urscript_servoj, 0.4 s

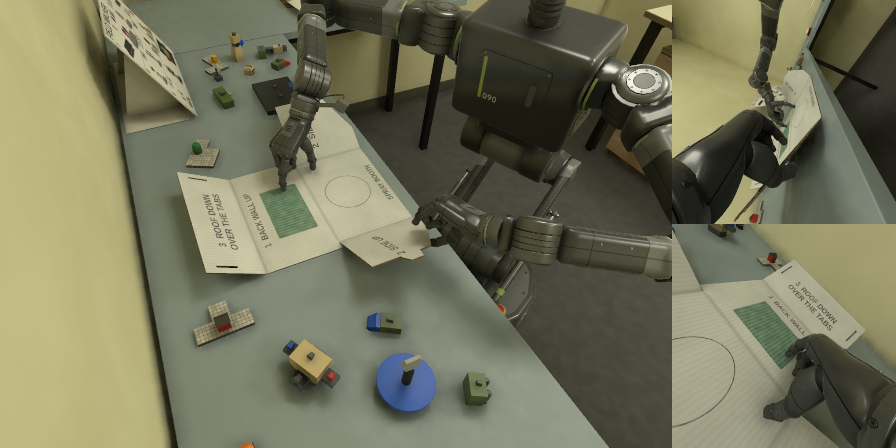R joints 104 76 -104 121 61 -52 57, 485 -296 16, -1 14 -99, 100 2 0, 58, tips 15 -3 124, 15 96 125, 6 44 74, -10 40 66, -21 39 59. L joints 73 51 -70 109 124 -41 -86, 464 43 62, 34 -54 -77, 36 83 -42, 18, tips 15 -24 124, 15 -69 125, 6 -43 74, -10 -40 66, -22 -39 59. Torso joints 180. Base. Camera 998 301 714, -49 -45 -74, -68 74 0
servoj([1.8145, 1.3266, -1.8081, 2.1065, 1.0616, -0.9006, 0.9948]) # right
rq_move(100) # right
set_thumb([0.015, -0.003, 0.124]) # right
set_index([0.015, 0.096, 0.125]) # right
set_middle([0.006, 0.044, 0.074]) # right
set_ring([-0.010, 0.040, 0.066]) # right
set_little([-0.021, 0.039, 0.059]) # right
servoj([1.2709, 0.8944, -1.2145, 1.9040, 2.1703, -0.7112, -1.5028]) # left
rq_move(208) # left
set_thumb([0.015, -0.024, 0.124]) # left
set_index([0.015, -0.069, 0.125]) # left
set_middle([0.006, -0.043, 0.074]) # left
set_ring([-0.010, -0.040, 0.066]) # left
set_little([-0.022, -0.039, 0.059]) # left
set_torso([0.180])
set_base([0.000, 0.000, 0.0000])

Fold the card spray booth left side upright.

servoj([1.7977, 1.3297, -1.8185, 2.1108, 1.0308, -0.8811, 1.0128]) # right
rq_move(140) # right
set_thumb([0.017, 0.001, 0.125]) # right
set_index([0.016, 0.096, 0.126]) # right
servoj([1.3298, 0.8877, -1.2455, 1.9334, 2.1067, -0.7023, -1.4203]) # left
rq_move(226) # left
set_thumb([0.015, -0.029, 0.124]) # left
set_index([0.015, -0.065, 0.125]) # left
set_middle([0.006, -0.044, 0.074]) # left
set_little([-0.021, -0.040, 0.059]) # left
set_base([0.000, 0.000, 0.0002])
